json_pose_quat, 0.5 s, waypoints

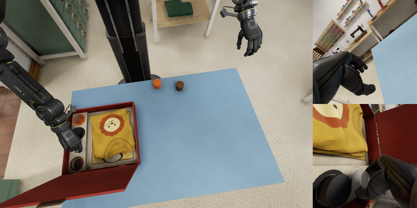R 520 -246 839, 28 -31 -91, 73 68 -1, 25, tips 11 13 104, 12 64 105, 5 38 53, -8 36 47, -18 35 43. L 237 509 1003, 25 6 -97, -95 -19 -26, 40, tips 12 -13 104, 18 -66 105, 3 -66 105, -10 -66 102, -23 -68 92. Base. Camera 666 118 1529, -40 1 -91, 11 99 -4
{"right": {"position": [0.520, -0.246, 0.839], "rotation": [0.195, 0.391, 0.895, -0.088], "gripper": 0.025, "thumb": [0.011, 0.013, 0.104], "index": [0.012, 0.064, 0.105], "middle": [0.005, 0.038, 0.053], "ring": [-0.008, 0.036, 0.047], "little": [-0.018, 0.035, 0.043]}, "left": {"position": [0.237, 0.509, 1.003], "rotation": [0.102, -0.769, 0.626, -0.079], "gripper": 0.040, "thumb": [0.012, -0.013, 0.104], "index": [0.018, -0.066, 0.105], "middle": [0.003, -0.066, 0.105], "ring": [-0.010, -0.066, 0.102], "little": [-0.023, -0.068, 0.092]}, "base": [0.000, 0.000, 0.000]}

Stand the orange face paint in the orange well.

{"right": {"position": [0.520, -0.245, 0.839], "gripper": 0.031, "thumb": [0.012, 0.010, 0.104], "index": [0.013, 0.069, 0.105], "middle": [0.005, 0.038, 0.058], "ring": [-0.008, 0.035, 0.051], "little": [-0.017, 0.032, 0.047]}, "left": {"thumb": [0.012, -0.012, 0.105], "middle": [0.003, -0.067, 0.105], "ring": [-0.011, -0.066, 0.103]}}
